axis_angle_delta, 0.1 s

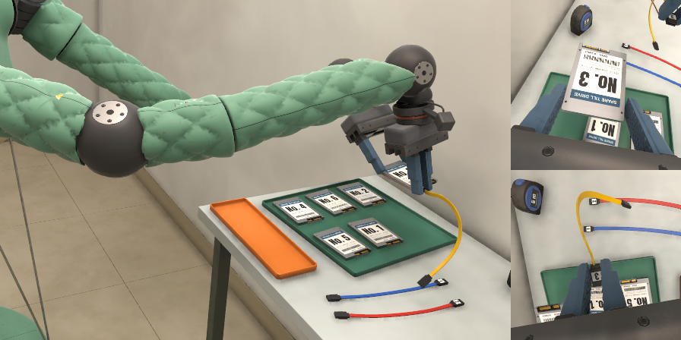R 1086 -34 190, 29 -5 -95, -61 -78 -15, 13. L 1029 122 158, 65 -45 -61, -62 -78 -8, 69. Camera 1023 -1119 671, -20 88 -42, 96 26 10

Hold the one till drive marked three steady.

right position: 0.0 0.0 0.0; gripper: 0.0
left position: -1.4 -3.9 1.9; rotation: 0.81 -0.59 0.00 1.4; gripper: 5.9
